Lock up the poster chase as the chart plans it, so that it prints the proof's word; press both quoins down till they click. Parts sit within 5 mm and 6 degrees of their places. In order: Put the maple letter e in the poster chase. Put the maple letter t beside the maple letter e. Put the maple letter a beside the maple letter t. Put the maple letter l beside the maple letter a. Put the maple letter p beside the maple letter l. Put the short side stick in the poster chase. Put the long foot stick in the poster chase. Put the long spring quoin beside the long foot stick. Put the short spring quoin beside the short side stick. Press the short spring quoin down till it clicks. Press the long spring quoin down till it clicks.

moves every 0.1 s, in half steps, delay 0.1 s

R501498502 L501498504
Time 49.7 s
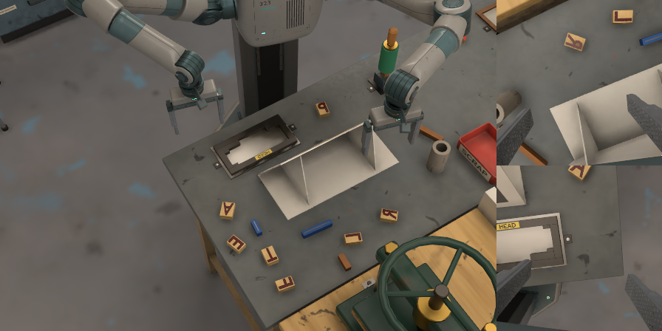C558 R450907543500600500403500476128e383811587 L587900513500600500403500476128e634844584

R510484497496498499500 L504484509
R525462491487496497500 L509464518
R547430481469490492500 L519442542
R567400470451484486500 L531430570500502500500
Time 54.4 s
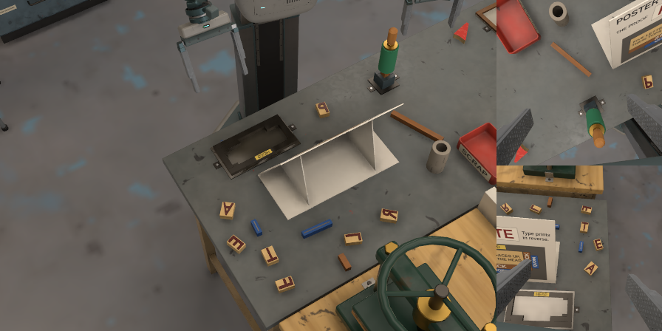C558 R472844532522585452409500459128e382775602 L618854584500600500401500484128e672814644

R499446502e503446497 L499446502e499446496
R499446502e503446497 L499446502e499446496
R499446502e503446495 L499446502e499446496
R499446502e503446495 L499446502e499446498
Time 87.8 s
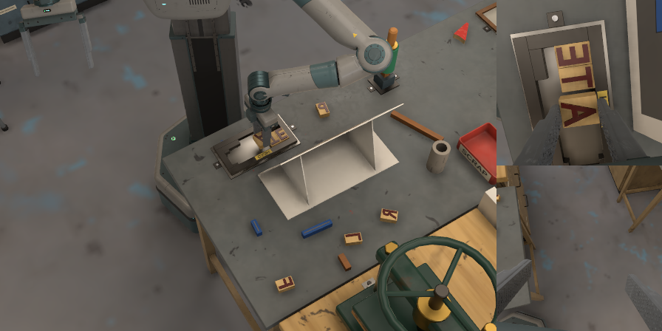C558 R372826530508585447401500485128e303755621 L497948558499600500549500413049e579863568

hold
hold
hold
L499510502
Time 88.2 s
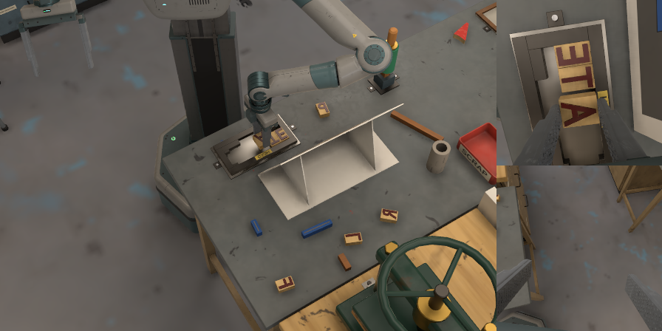C558 R372826531508585447401500485128e303755621 L497948558499600500549500413049e579863568

L499520502
L499528502
L499530502
L501524502
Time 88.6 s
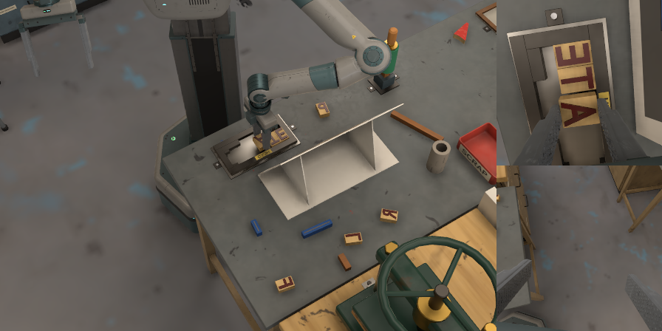C558 R372826530508585447401500485128e303755621 L496951558500600500549500413049e579864568

L502518501
L506508498
L508504500e502494499
L506502500e501492498
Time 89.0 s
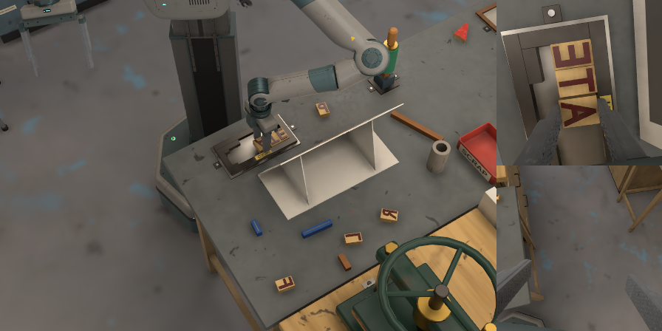C558 R372826530508585447401500485128e303755621 L497955558499600500549500413049e578866569

hold
hold
L502500501500498500510
L502500501500498500508
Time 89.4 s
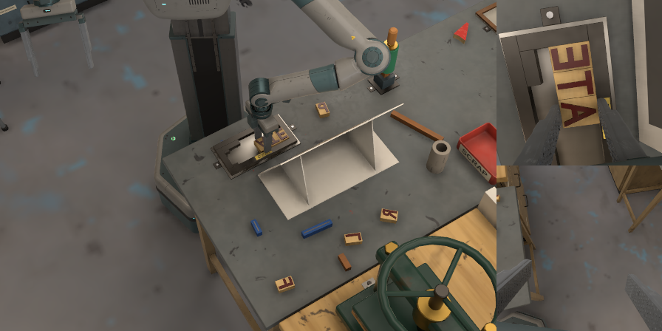C558 R372826531508585447401500485128e303754621 L497955557499600500549500413049e579865569

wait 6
L499500502
hold
hold
hold
